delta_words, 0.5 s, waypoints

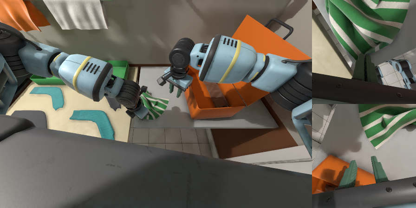R 94 404 326, 4 100 2, -74 2 68, 32. L -81 490 241, 7 99 8, 77 0 -64, 2. Base. Head 9 57. Camera 1307, 0 84 54, 100 0 0

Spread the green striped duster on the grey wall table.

R left 22 down 34 away 17 tipnear 1 ccw 20 tipleft 1 L right 0 close 2 B500500500 E500500
